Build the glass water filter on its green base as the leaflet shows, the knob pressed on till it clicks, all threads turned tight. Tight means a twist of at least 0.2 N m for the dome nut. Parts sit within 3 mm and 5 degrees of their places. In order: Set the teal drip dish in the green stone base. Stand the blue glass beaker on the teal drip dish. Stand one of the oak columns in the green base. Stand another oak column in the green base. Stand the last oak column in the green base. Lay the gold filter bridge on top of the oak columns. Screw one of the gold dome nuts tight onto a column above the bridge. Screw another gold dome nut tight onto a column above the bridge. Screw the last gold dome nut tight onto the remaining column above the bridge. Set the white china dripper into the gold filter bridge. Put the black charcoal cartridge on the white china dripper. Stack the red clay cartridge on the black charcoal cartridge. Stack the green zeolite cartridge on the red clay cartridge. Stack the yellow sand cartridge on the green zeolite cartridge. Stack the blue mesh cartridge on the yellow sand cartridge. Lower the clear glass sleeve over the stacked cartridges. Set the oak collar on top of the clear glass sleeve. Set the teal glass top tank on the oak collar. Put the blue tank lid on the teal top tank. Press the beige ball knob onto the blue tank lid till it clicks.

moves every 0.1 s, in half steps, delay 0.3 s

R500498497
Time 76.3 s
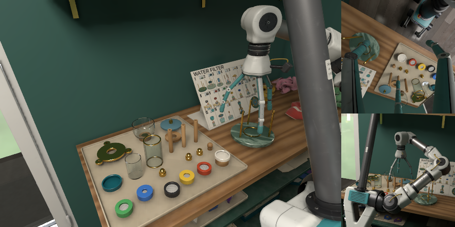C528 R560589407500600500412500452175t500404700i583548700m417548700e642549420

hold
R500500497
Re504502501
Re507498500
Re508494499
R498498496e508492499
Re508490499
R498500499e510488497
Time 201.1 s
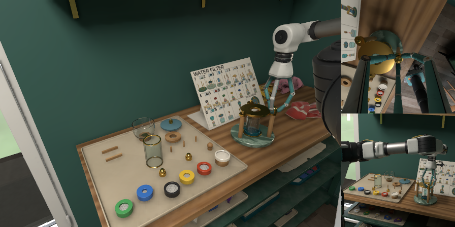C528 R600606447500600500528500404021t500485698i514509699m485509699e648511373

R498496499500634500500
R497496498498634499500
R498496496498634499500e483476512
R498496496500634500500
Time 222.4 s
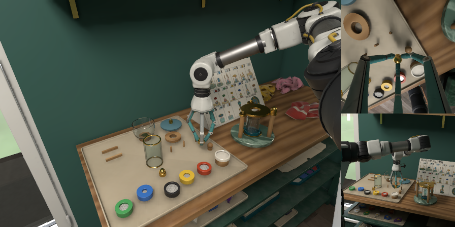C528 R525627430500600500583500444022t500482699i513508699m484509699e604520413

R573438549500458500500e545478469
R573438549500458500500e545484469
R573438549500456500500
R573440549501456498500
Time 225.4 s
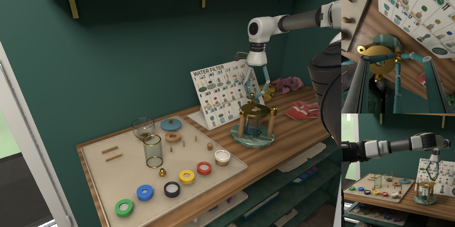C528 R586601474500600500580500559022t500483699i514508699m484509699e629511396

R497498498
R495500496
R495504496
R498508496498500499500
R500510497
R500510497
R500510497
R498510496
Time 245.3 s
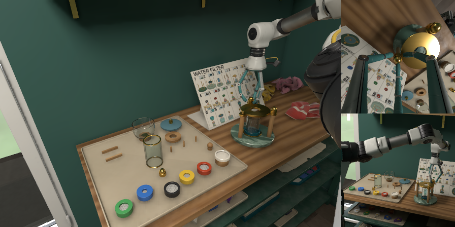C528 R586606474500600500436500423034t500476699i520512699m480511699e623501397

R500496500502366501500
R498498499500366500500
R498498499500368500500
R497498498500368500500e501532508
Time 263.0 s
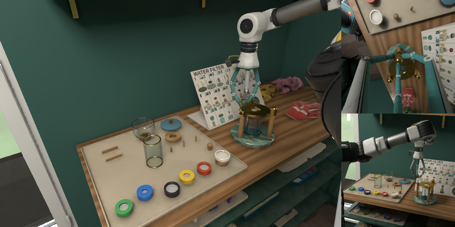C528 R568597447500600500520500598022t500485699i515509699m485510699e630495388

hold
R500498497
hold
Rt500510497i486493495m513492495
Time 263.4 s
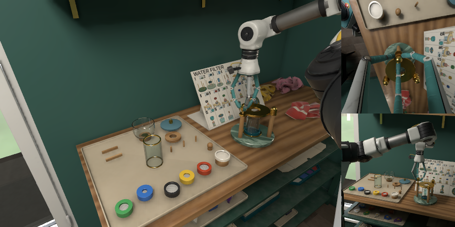C528 R569602447501600500514500599022t500484699i516508699m485509699e630497389

hold
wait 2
R500496497499500502500
hold
hold
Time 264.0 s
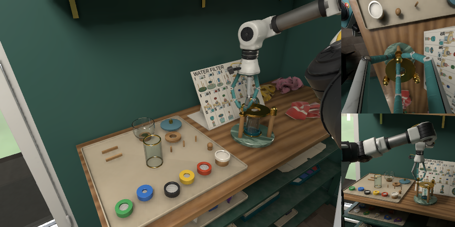C528 R569602447501600500514500599022t500484699i515509699m485509699e630497389

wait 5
R497498498
hold
hold
hold
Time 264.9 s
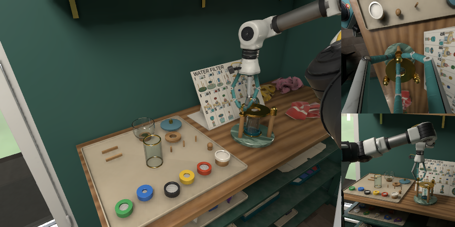C528 R569601447500600500514500599022t500484699i515509699m485509699e630497389

hold
R498500499
R498502499
R498506499
R500508497
R500510497i486493495m513491495
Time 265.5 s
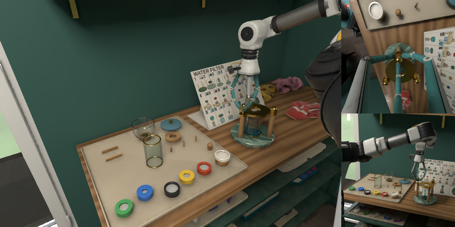C528 R569602447500600500514500599022t500484699i515509699m485509699e630497389

R498510496
R498512496
R500510497
R500506497
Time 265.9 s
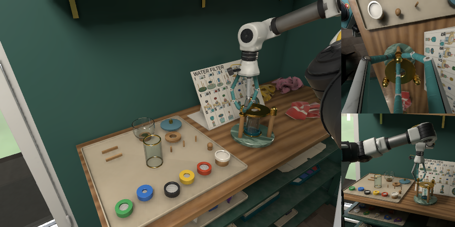C528 R569603447500600500514500599022t500484699i515509699m485509699e630497389

hold
hold
R500500497502526501500e498508506
R500500497500554500500
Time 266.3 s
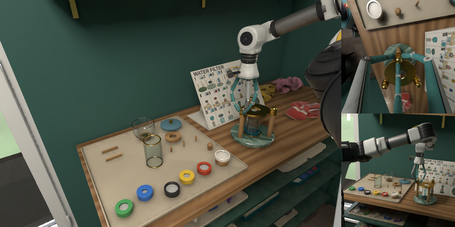C528 R569606447500600500514500599022t500484699i515509699m485509699e629498390

R500498497500588500500
R498498499500610500500
R498498499500622500500
R498498499500628500500
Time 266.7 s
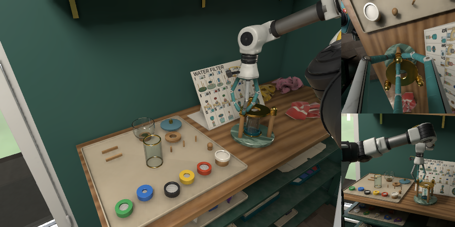C528 R569606447500600500527500596022t500484699i515509699m485509699e629498390

R498500499500628500500e477480508
R498500499500628500500
R498498499500628500500
R498498499500630500500
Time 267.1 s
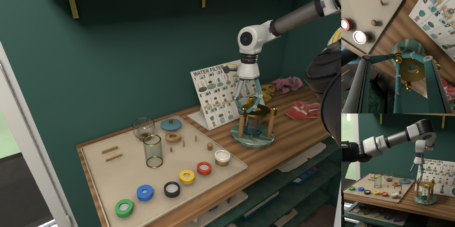C528 R569606447500600500583500556022t500484699i515508699m485509699e626493390

R498498499500630500500
R498500499500628500500e470476510
R498500499500628500500
R498500499500628500500
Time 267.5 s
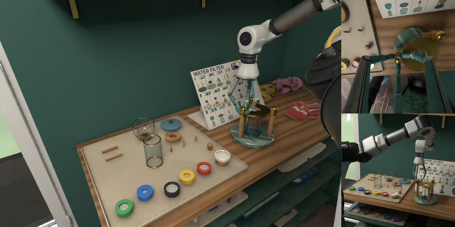C528 R569606448500600500598500482022t500484699i515508699m485509699e622487390

R500498500500628500500
R501498498500628500500
R501500498500628500500
R500500497500628500500
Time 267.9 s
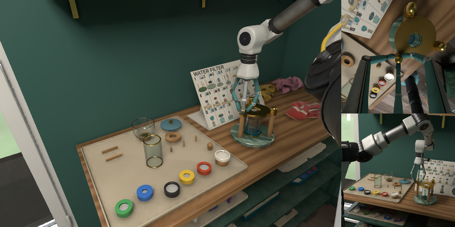C528 R569606448500600500557500418021t500484699i515509699m485509699e616481391

R500500497500628500500
R500500497500628500500
R501498498500628500500i485494495m512491495
R501498498500628500500
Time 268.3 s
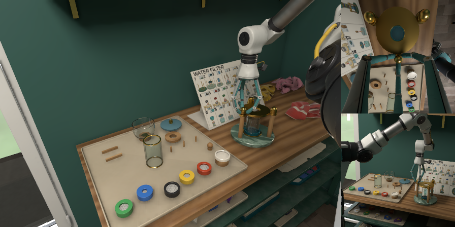C528 R569606448500600500483500402021t500484699i515508699m485509699e608474391

R500500497500628500500
R500500497500628500500e445486507
R500500497500628500500
R500500497500626500500
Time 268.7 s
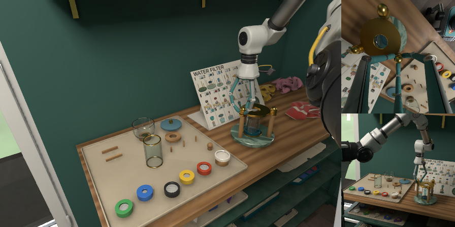C528 R569606448500600500418500442021t500484699i515509699m485509699e598467391

R500498497500612500500
R500500497502590501500
R500498497502556501500
R501498498
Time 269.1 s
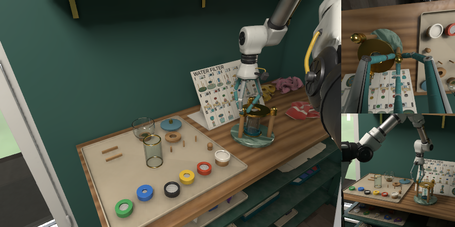C528 R569606448500600500401500516021t500484699i515509699m485509699e587463391

R501500498500508500500
hold
hold
R501498498500502500500t500508498i489495496m509494497
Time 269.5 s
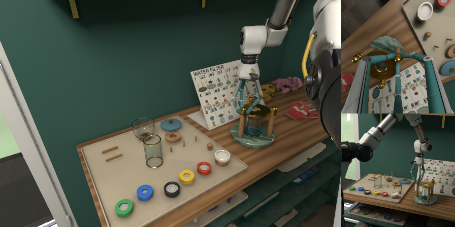C528 R569606448500600500416500555021t500484699i515509699m485509699e581461390

R501500498500498500500t500503499i496498499m503498499
R501500498500476500500t500499500i501500500m499500500
R500500497500446500500t500499500i501501500m499500500
R501498498500410500500t500498500i501501500m498501500
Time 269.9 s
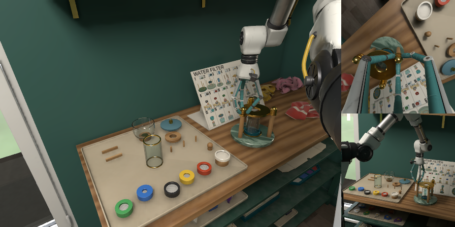C528 R569606448500600500417500556022t500484699i515509699m485509699e580462391

R501498498500386500500t500498500i502501500m498502500
R500496500502372501500t500495500i504502500m496503500e576532509
R500496497500368500500m497502500
R500496500500366500500i502501500
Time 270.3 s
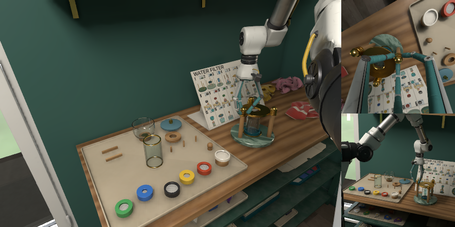C528 R569606448500600500405500532026t500482699i517510699m483509699e584463391

R500498497501366498500
R498498499500366500500
R500496497500366500500
R500496497500366500500
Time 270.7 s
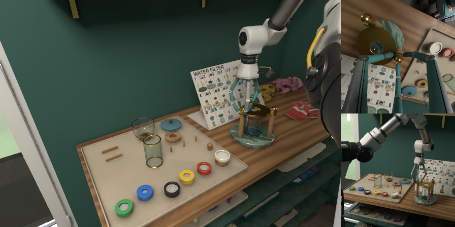C528 R569606448500600500411500455035t500477700i520512699m479512699e597467391

R500496497501366498500
R498498496501366498500
R497498498500366500500
R498496499500366500500
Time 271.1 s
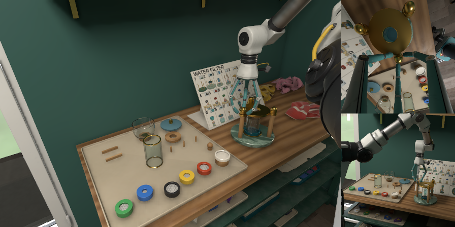C528 R569606448500600500473500404035t500477700i520512699m479512699e607473391

R500496497500366500500
R499498494500366500500e541554505
R499498494500366500500
R501498496500366500500
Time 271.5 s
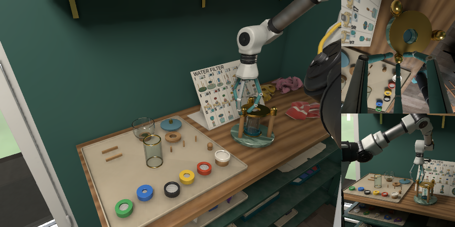C528 R568606448500600500551500414035t500477700i520512699m479512699e616480391

R500498497500366500500
R500496497500366500500
R500496497500366500500
R501496496502366501500
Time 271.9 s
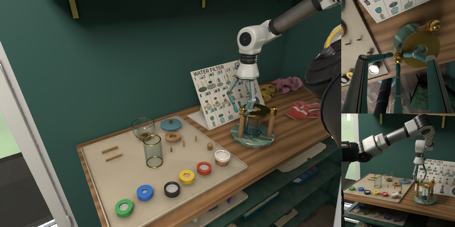C528 R569606448500600500598500479035t500477700i521512699m479512699e623488390

R501498496500370500500t500503500i498499500m502499500
R501498496500384500500t500505500i496498500m504498500
R500498497500406500500t500505500e511532506
R498498499500438500500t500503500i496498500m504498500
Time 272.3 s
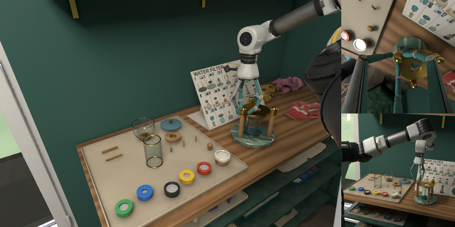C528 R569606448500600500582500557035t500477700i521512699m479512699e627494390

R500498497500472500500t500505499i495497499m505497499
R500498497500516500500t500513495i484490494m515491494
R498496499500556500500t500519493i477486490m523487490
R498496499500592500500t500515494i480488491m520489492
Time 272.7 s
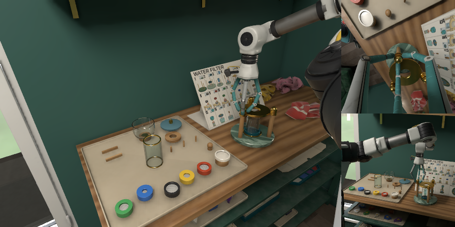C528 R569606447500600500536500593026t500482700i517510699m483510699e629498390

R498496499500616500500t500514495m518488493
R498496499501628498500i479490492e480480507
R498496499500632500500t500517494i476488490m521486491
R498496499500634500500t500518494i474487490m523486490
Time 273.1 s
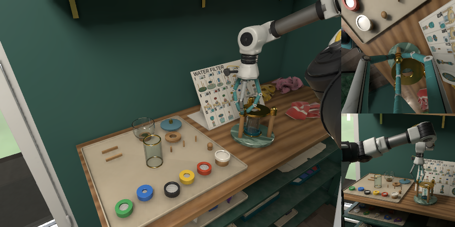C528 R569606447500600500557501582021t500484698i516508699m486509698e628496390

R498496499500634500500t500519493i474487489
R498496499500634500500m524485489
R498496499500634500500t500518494m523485490
R500496500500634500500
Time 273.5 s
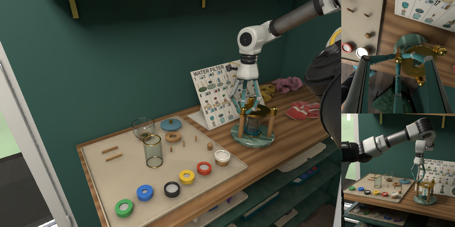C528 R569606448500600500598500518021t500484698i515509699m485509698e625491390

R501496498500634500500m524485489e467472508
R500496497500634500500
R500496497500634500500
R501496498500632500500m523485490
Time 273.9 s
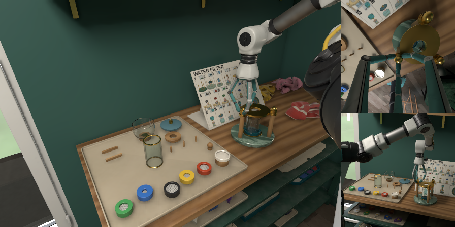C528 R569606448500600500580500440021t500485698i515509699m485509698e619484391

R501496498500632500500
R500496497500634500500
R500496497500634500500t500517494i475488489
R500496497500634500500
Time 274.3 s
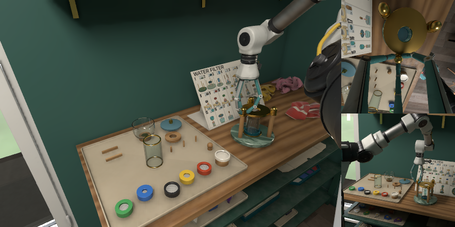C528 R569606448500600500512500401021t500485698i515509699m486509698e612477391

R500496497500632500500e447478508
R500496497500632500500
R501496496500632500500
R501496496500634500500
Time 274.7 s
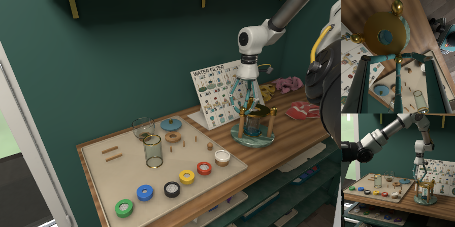C528 R569606448500600500436500423021t500484698i515509699m486509698e602470391

R500496497500634500500
R500496497500634500500
R500496497500632500500t500518494i474488489
R500496497500632500500e438494509
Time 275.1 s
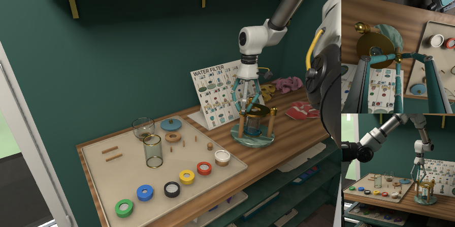C528 R569606448500600500400500493021t500484698i515509699m486508698e592465391

R500496497500630500500
R500496497500614500500
R500496497500594500500
R500496497502558501500
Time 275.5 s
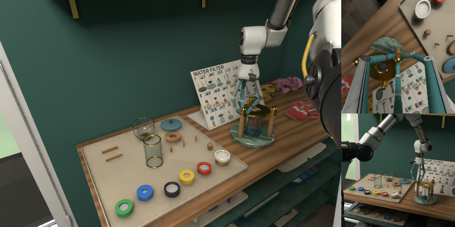C528 R569606448500600500426500568021t500484698i515509698m485508698e579461391

R500496497502528501500
Ri476488490
hold
hold
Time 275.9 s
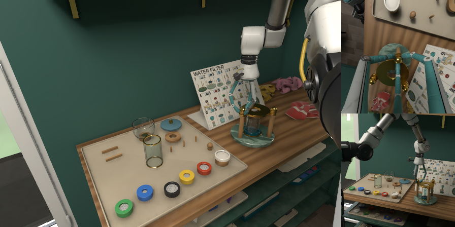C528 R569606448500600500478500597021t500484698i514509698m485508698e570460391

R500496497500502500500t500509498i487494496m512493496
R500496497500500500500t500501500i500500501m500500501
R500496497500476500500t500499500i501501500m499500500
R500498497500448500500t500499500i501501500m499501500
R501498498500414500500t500498499i501501499m499501499
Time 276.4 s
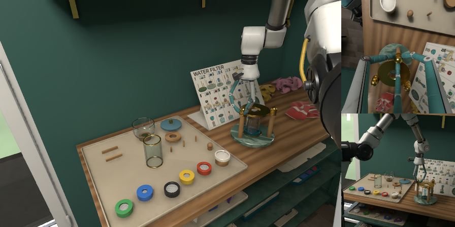C528 R569606448500600500481500598021t500484698i515509699m485508699e570460391

R504498498500392500500t500498499i502501499m499502499e564518510
R504498498500378500500t500498499
R504498498500374500500i502501500
R501498498500372500500t500498501i502501501m499501501
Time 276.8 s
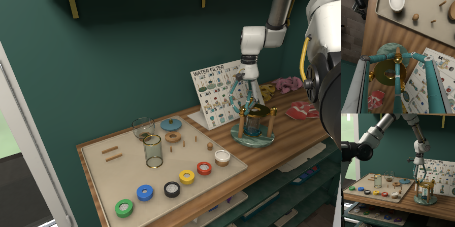C528 R569606448500600500457500590026t500481699i516510699m482509699e573460391

R501496498500372500500t500498501i502501501m499501501
R500496500502374501500t500498501i502500501m499501501
R501498498500374500500m499501500e568538508
R501498498501374498500
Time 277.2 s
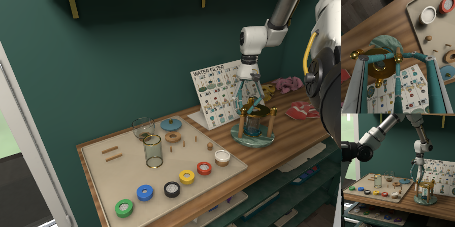C528 R569606448500600500407500536030t500479698i518511698m481510699e585463391

R500498497501372498500t500499500
R498496499501372498500
R497496498500372500500
R498498499500374500500
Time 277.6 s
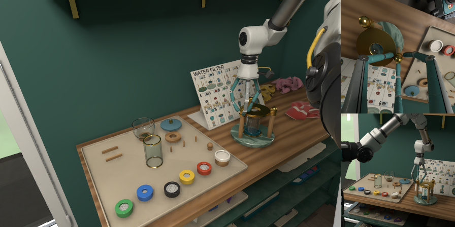C528 R569606448500600500408500460034t500477699i520512699m480512699e597467391

R498498499500374500500
R500498497500374500500
R498496496500372500500
R498496496500372500500
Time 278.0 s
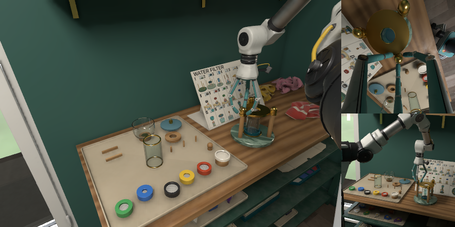C528 R569606448500600500463500407035t500476699i520512699m479512699e607473391

R498496496500372500500
R500498497500372500500
R500498497502372501500
R501498496502372501500
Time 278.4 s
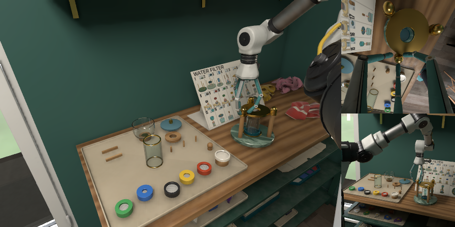C528 R568606448500600500539500408035t500476699i520512699m479512699e615480391

R499498494501374498500e531548505
R499498494501374498500
R498498496501372498500
R501496498500372500500
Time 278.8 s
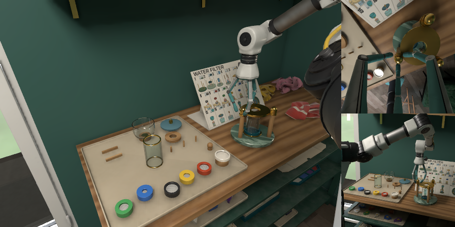C528 R568606448499600500592501462035t500476699i520512699m479512699e622487390

R502496497500374500500t500502500i498499500m502499500
R501498496500390500500t500504500i496498500m504498500
R500498497500410500500i496498500
R500498497500442500500t500504500i497498500m504498500
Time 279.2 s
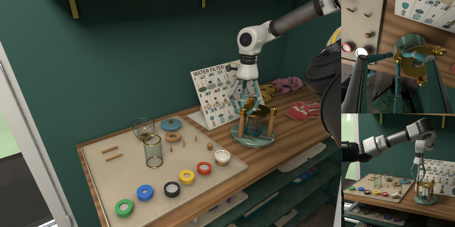C528 R568606448500600500593500537035t500476699i520512699m479512699e626493390

R498498499500474500500t500503499i495497498m504497498
R500498497500518500500t500514495i481489492m519489492
R497496498500556500500t500521492i471483487m528484488
R497496498500592500500t500523491i468482485m530482486e487490508
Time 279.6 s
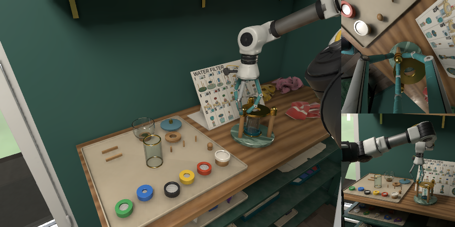C528 R569606447500600500557500582027t500480699i517510700m483510699e629497390

R497496498500616500500t500525490i465480482m533480483
R497496498500628500500i465481482m534480483
R498496499500632500500t500525490i464480482m534479482
R498496499500634500500t500526490i463479481m535479482
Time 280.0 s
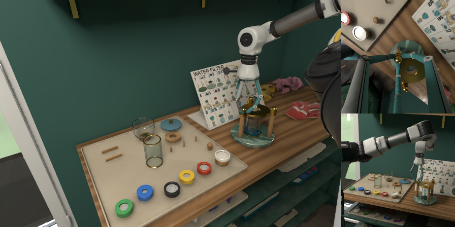C528 R569606448500600500576500565021t500484697i515508698m486509698e627495390

R498496499500634500500t500526489i462479480m536478481
R498496499500634500500t500527489i461478479m537478480
R498496499500634500500m538477480e470476507
R498496499500634500500t500528489i460477478m539476479
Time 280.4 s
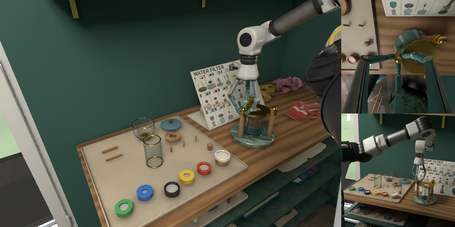C528 R569606448500600500600500492020t500484697i514508698m486509698e624489391

R500496500500632500500t500528488
R500496500500632500500i459478478m538476479
R500496500500634500500
R501496498502634501500
